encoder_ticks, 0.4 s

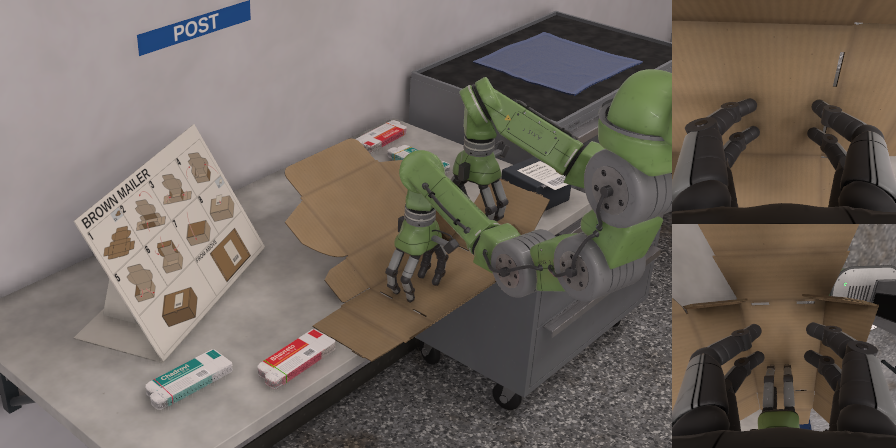R joints -13 8 60 43 122 145 -45, 557 -90 112, 0 -1 -100, -100 0 0, 49, tips 18 -32 147, 18 33 147, -18 33 147, -18 -33 147. L joints -15 17 31 55 135 127 59, 571 69 18, 1 -1 -100, 0 100 -1, 61, tips 19 38 147, 18 -38 147, -18 -38 147, -18 38 147. Torso joints 749. Base. Camera -488 1392 1161, 60 -62 -51, -72 -70 0
1901,2135,2732,2541,3436,3697,1539,49,18,-32,147,18,33,147,-18,33,147,-18,-33,147,1881,2240,2402,2670,3581,3499,2722,61,19,38,147,18,-38,147,-18,-38,147,-18,38,147,749,0,0,2048

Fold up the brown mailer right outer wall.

1896,2159,2538,2611,3574,3507,1680,50,18,-33,147,18,33,147,-18,33,147,-18,-33,147,1882,2241,2391,2666,3589,3487,2728,62,19,38,147,18,-39,147,-18,-38,147,-18,40,148,749,0,0,2048
